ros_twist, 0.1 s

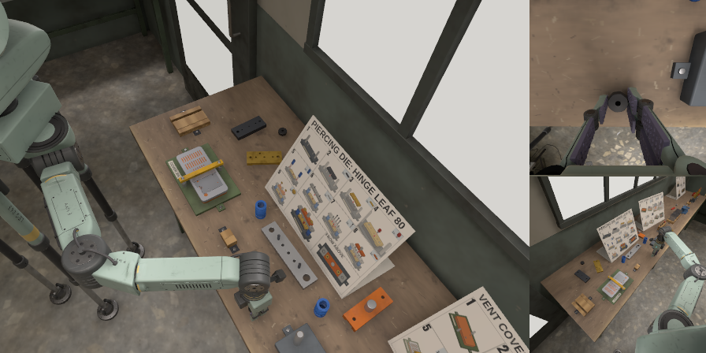R 831 -203 845, 0 0 -100, 71 -71 0, 30. Base. Camera 906 -502 1892, -12 56 -82, 97 24 3

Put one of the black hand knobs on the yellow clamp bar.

twist: {linear: {x: -0.003, y: 0.001, z: 0.042}, angular: {x: 0.00, y: 0.00, z: 0.00}}
gripper: {position: 0.021}
cmd_vel: {linear: {x: 0.000, y: 0.000}, angular: {z: 0.00}}
